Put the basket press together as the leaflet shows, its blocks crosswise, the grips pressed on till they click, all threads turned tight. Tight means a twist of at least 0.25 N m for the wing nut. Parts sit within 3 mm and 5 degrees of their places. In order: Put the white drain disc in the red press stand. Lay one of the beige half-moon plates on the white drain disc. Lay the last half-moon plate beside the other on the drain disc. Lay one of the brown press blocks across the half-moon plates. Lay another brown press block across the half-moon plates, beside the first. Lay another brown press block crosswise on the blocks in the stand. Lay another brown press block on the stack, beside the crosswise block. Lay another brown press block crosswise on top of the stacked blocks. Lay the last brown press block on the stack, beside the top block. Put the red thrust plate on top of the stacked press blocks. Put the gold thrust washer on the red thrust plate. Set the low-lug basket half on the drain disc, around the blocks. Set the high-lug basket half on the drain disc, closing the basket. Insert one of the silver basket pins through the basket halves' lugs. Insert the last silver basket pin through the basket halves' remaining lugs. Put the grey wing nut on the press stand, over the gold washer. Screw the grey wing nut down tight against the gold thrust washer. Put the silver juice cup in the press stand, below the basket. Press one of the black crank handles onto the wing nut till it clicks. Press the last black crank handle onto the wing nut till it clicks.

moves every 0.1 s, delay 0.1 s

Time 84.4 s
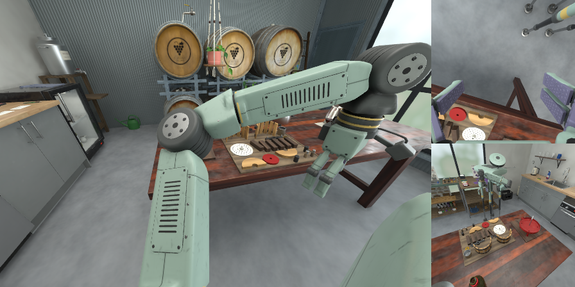C529 R568562318500600500418500443120e484534321 E466531

hold
E510503
E535509
E568518
E596525
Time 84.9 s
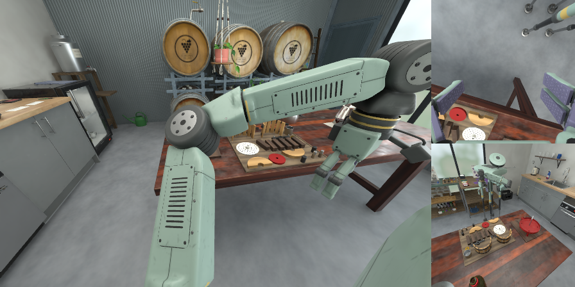C531 R575562313500600500414500450120e491533322 E470532

E608529
E599526
E570519
hold
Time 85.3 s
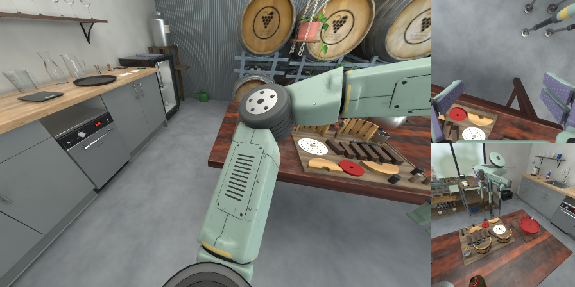C537 R602560276500600500401500490120e530531319 E495539

hold
hold
hold
hold
hold
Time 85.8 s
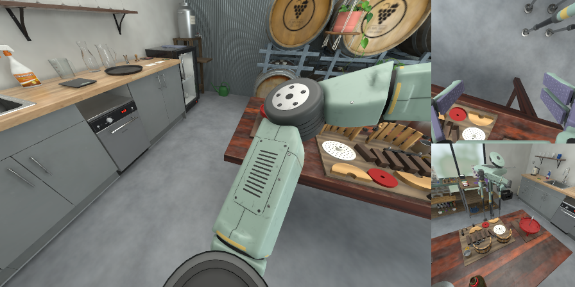C538 R606559267500600500400500499120e538531316 E500540

hold
R500497500
R500491500e500491500
R500482500e500482500
R500476500e500476500
R500474500e500476499
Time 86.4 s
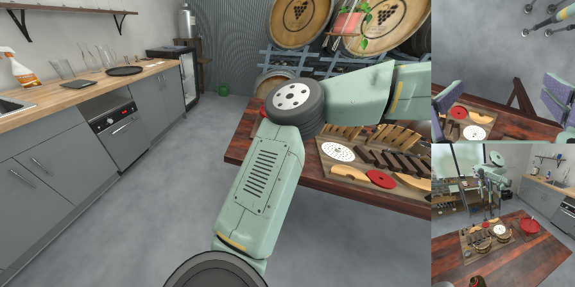C538 R606559267500600500400500499120e538530316 E500540

R500476500e500477499
R500478500e500478500
R500483500e500481502
R500491500e500488502
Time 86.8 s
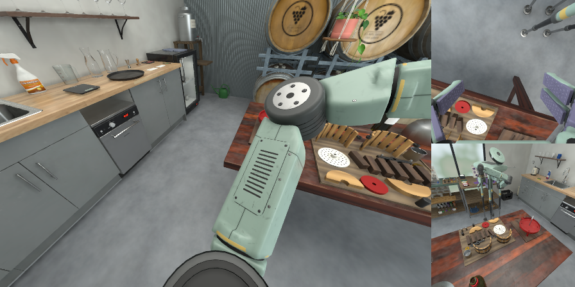C538 R606558267500600500400500499120e538530316 E500540

hold
hold
R500500500
hold
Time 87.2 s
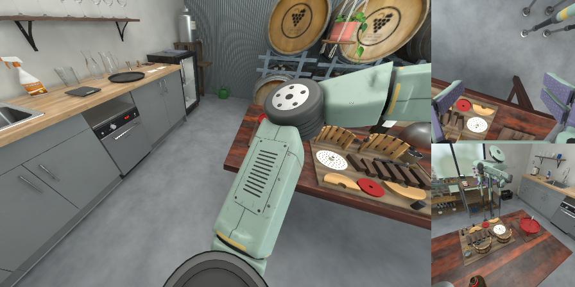C538 R606559267500600500400500499120e538531316 E500540

hold
B504498500
B511493501
B521487502
B530481504
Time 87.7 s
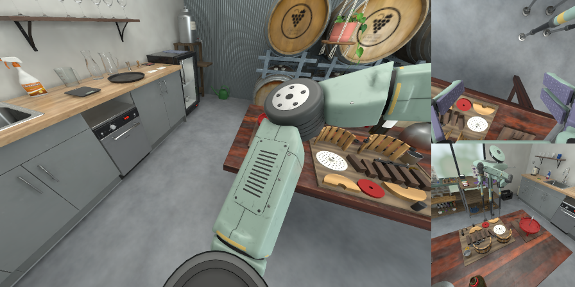C538 R606559267500600501400500499120e538531317 E500540

B539476504
B546471505
B551468505
B554466506
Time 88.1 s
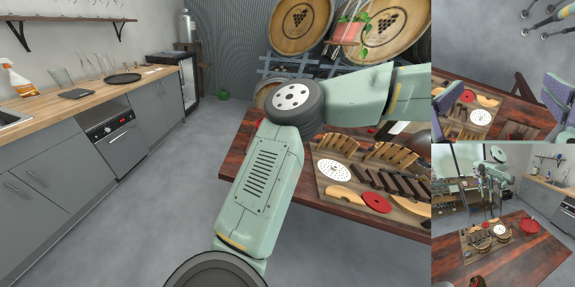C538 R606559267500600501400500499120e538531316 E500540

B557464506
B558464506
B558465506
B555466506
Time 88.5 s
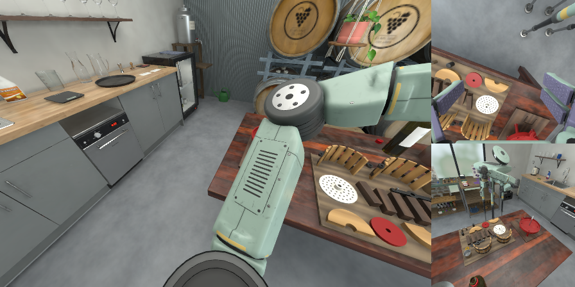C538 R606559267500600500400500499120e538531316 E500540

B549469505
B543473505
B536478504
B529482503
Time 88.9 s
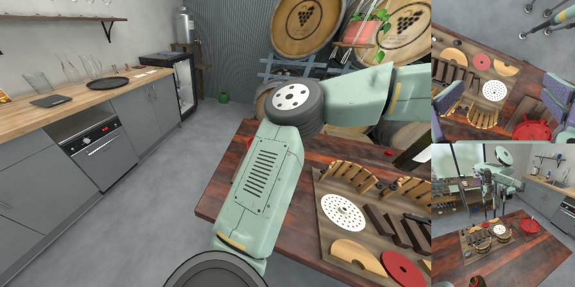C539 R606560267500600500400500499120e537531316 E500540

B519488502
B510493501
hold
hold
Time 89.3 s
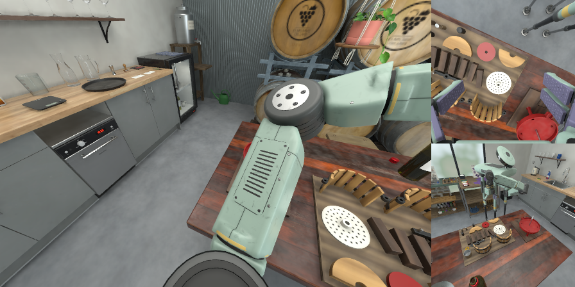C539 R606559267500600500400500499120e538531316 E500540

hold
hold
hold
R503519517507502500500
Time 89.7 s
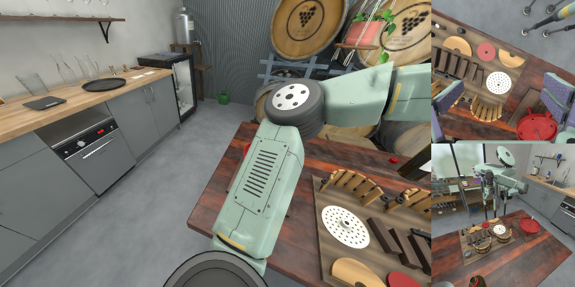C538 R606559267500600500400500499120e538531316 E500540

R505537535514504500500
R507546544517505499500
R507544542518505499481
R507545541518505499500
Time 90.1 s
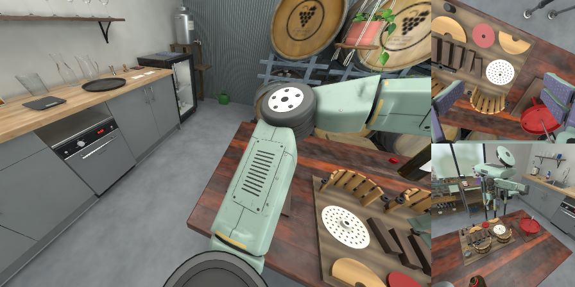C539 R608572278501599516400500504120e536534319 E500540

R508545540518506498460
R507540537516505498460
R506533531514504498460
R504524522510503498460
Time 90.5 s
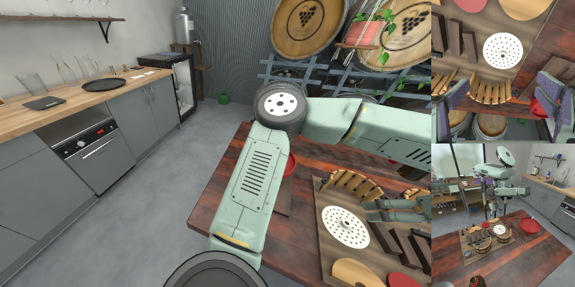C539 R611590295504592540401500511101e534537322 E500540

R503515514506502499460
R502507507504501499460
R501503502502501499468
hold
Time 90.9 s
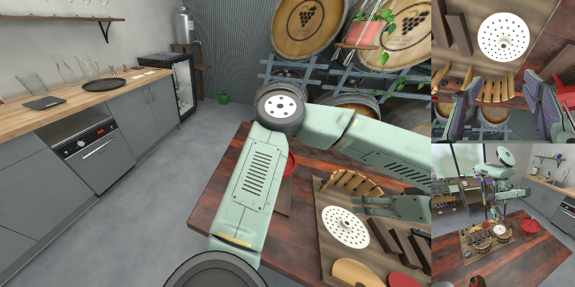C538 R612598302507587549401499514065e534539323 E500540

hold
hold
R499513502
R498526504
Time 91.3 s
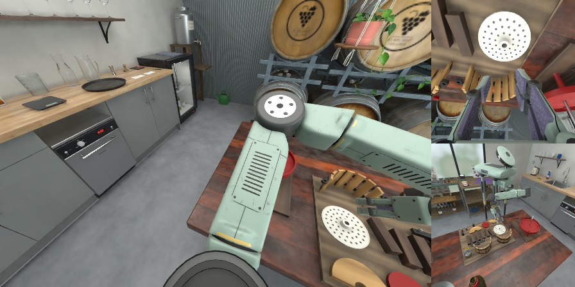C538 R612598302508586550401500515042e533539323 E500540

R498534504
R499533501
R499532499
R500530499
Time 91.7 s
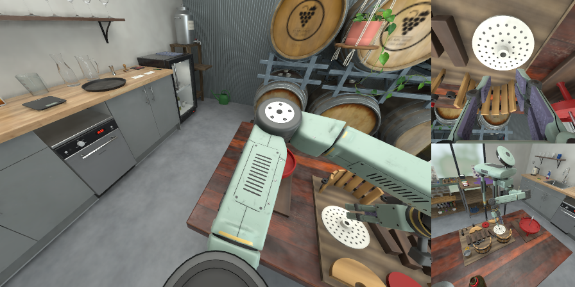C538 R611611303507586550401500515042e534544325 E500540

R500527499
R500522500
R500515500499500500500
R500510500
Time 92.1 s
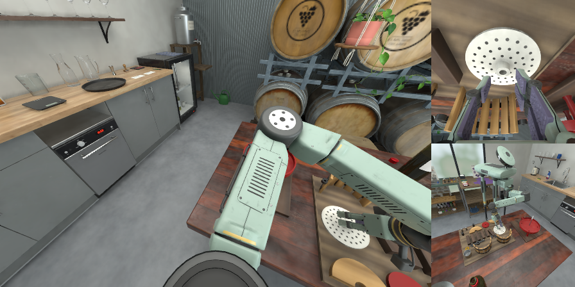C538 R611622303507586550401500515042e537549326 E500540

R500505500
hold
hold
R500500500500500500472
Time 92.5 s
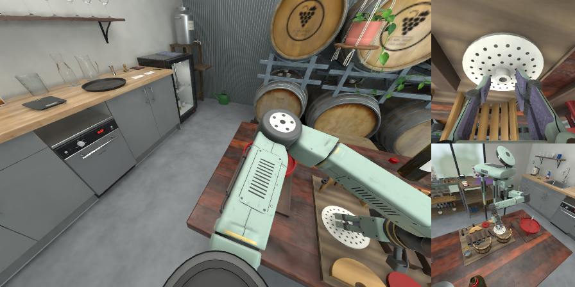C538 R611625303507587549401500515042e537551327 E500540

hold
hold
hold
hold
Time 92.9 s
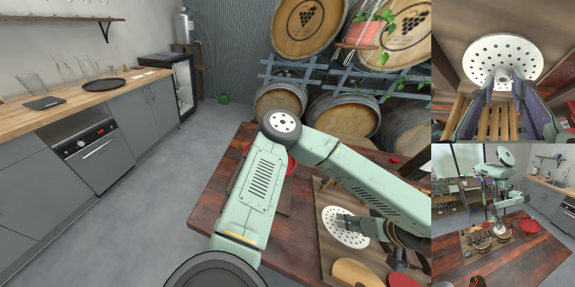C538 R611625303507587549401500515026e537551327 E500540

hold
hold
hold
hold
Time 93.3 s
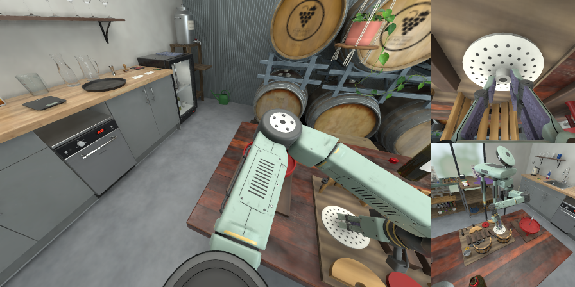C538 R611625303507587549401500515024e537551327 E500540

hold
R500484501
R500468501e494487498
R500453500e492481496
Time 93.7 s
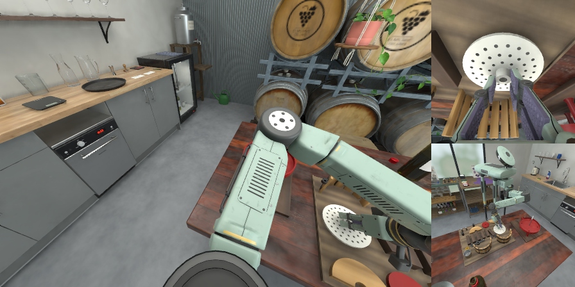C539 R611620303507587549401500515023e536550326 E500540

R499447501e490477495
R494444507501503500500e481475497
R488448515501507500500
R480458525500512500500
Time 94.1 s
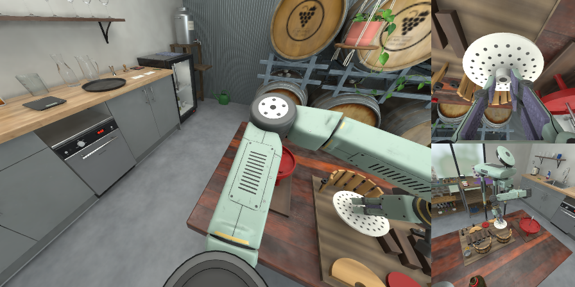C538 R610599305509587549402500518023e531541325 E500540

R473465533500516501500e445505517
R469471536500517501500e444520520
R468471539500518500500e441521515
R468471540501518500500e441516508
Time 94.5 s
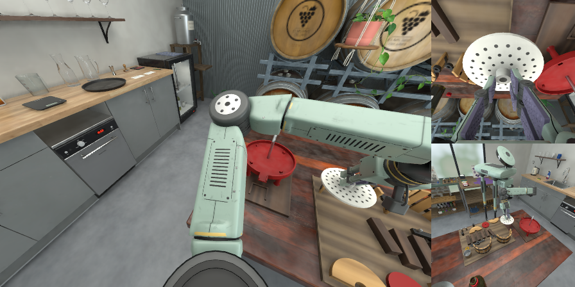C539 R598584318520587545408500540023e509541331 E500540

R468471539501518500500e442509501
R469471538500518500500e446508497
R470472536500517500500e455511496
R472474534501516500500e465515497
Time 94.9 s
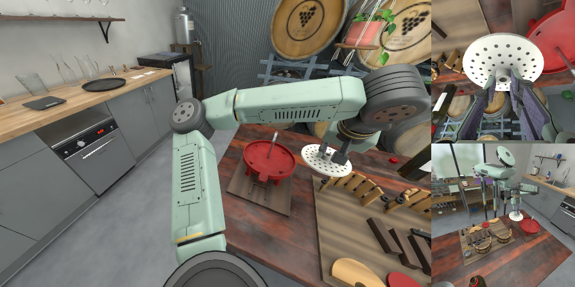C538 R585571335531587538422500563023e485546332 E500540

R476478529501514500500
R483485521500510500500
R489490513500506500500
hold
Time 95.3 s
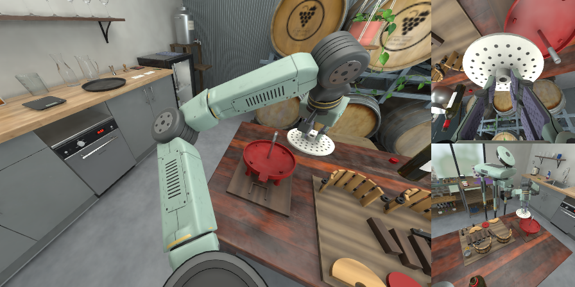C538 R575563345538587532435501576023e473552331 E500540

R498498502
R500500500
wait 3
R492502509
R484504518
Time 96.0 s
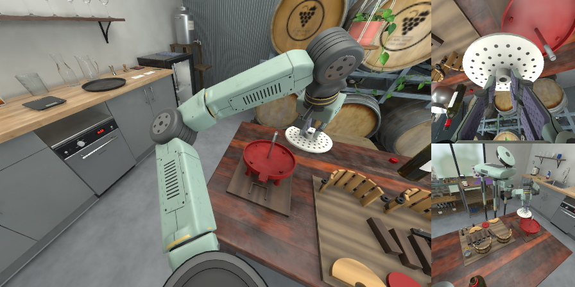C538 R575562346538587532436500577023e472553331 E500540

R480504522
R481504522
R482504521500499501500
R481504522
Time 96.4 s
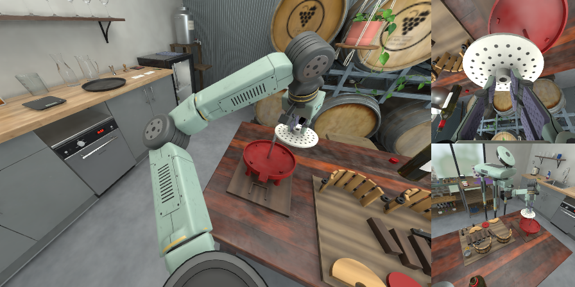C538 R567564355539587532436500577023e466557330 E500540

R480504522
R482505520
R488507514
R494507507
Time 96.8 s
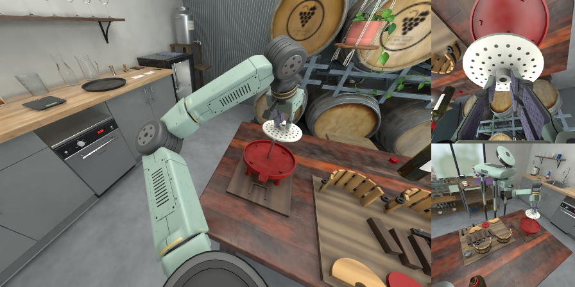C538 R559566364538587532435500576023e461560328 E500540

R498505502
R500501500
hold
hold
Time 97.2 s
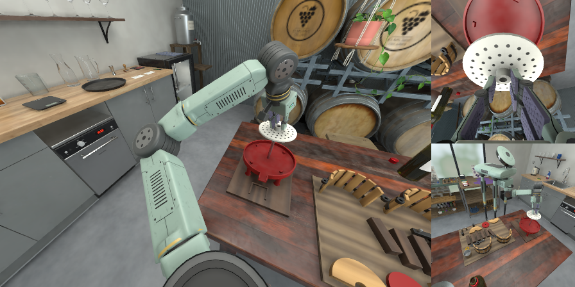C538 R557568365537587532435500576023e459562328 E500540

hold
R500500500
R500501500
R500503500
R500504500
R500505500
R500505499
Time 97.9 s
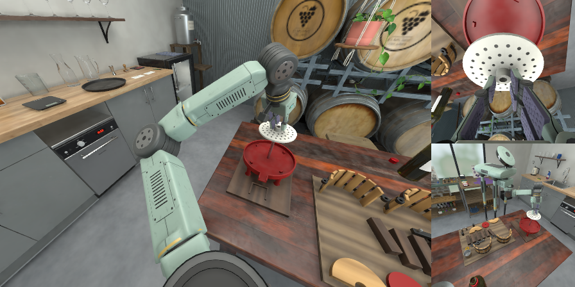C538 R558569365538587532435500576023e459562328 E500540

R500505499
R500500500
R500498500
hold
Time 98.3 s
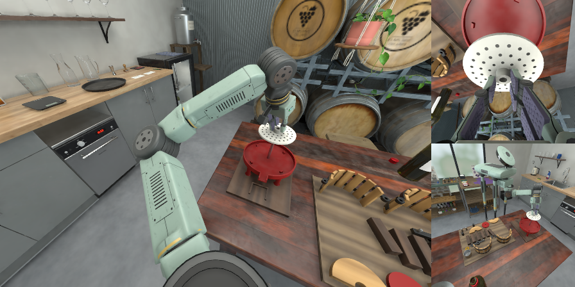C539 R558570365538587532435500576023e459563328 E500540

hold
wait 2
R500501499
hold
R500503499
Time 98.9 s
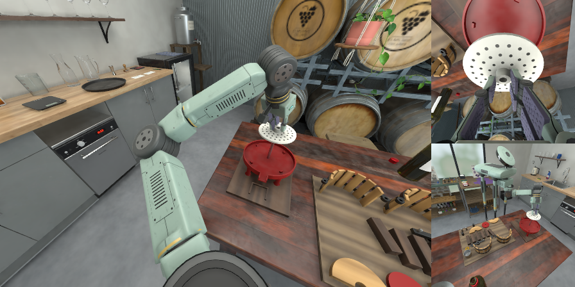C538 R558570365538587532435500576023e459563328 E500540

hold
R500503499
hold
hold
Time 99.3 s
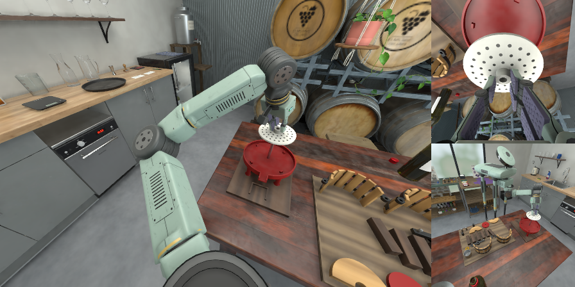C539 R557571365537587533435499576023e458563327 E500540

R500512499
R500525499
R500532499
R500531498499500500500
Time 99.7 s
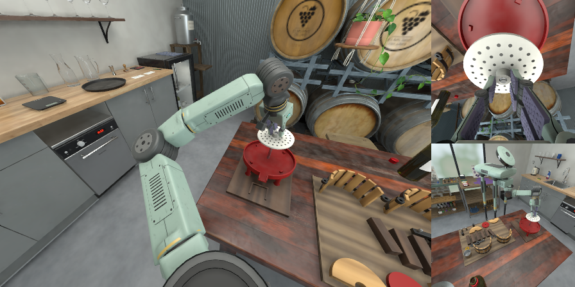C539 R557578365537587533435499576023e457566327 E500540

R500530498
R500531498
R500531498
R500530498499500500500
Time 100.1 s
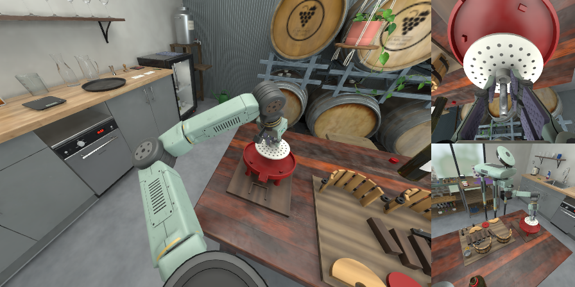C539 R558591365538587533435500576023e454574326 E500540

R500530498e497522498
R500529498
R500522498
R500512498
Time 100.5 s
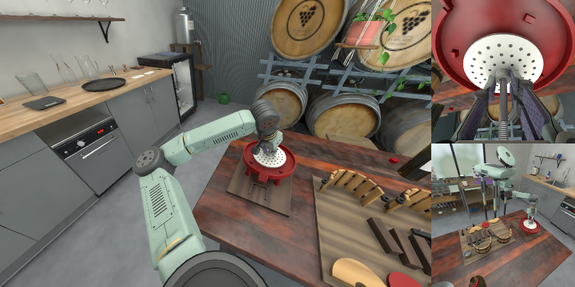C539 R558603365537587533434500576023e453582325 E500540

hold
hold
hold
R500500500500500500500
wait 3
R500500500500500500515
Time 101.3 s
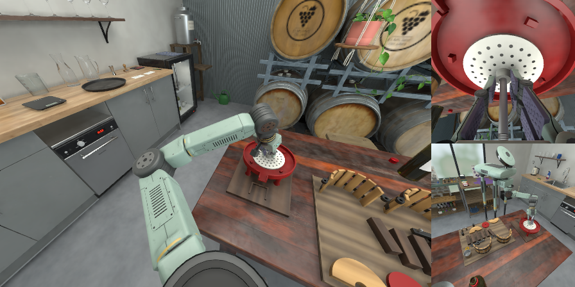C538 R557605366537587533434500576023e452584325 E500540

hold
hold
hold
hold
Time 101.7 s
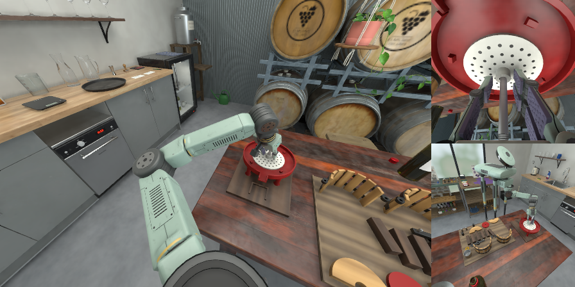C538 R557605366537587533434500575038e452584325 E500540

hold
R497496497
R490489490
R483479484
R477470480
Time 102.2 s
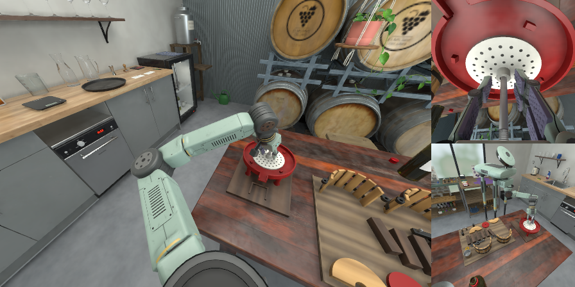C539 R556602364538587533434500576038e451583324 E500540

R479468474499502501500
R490475465497506503500
R504486457496510505500
R519501453495513506500
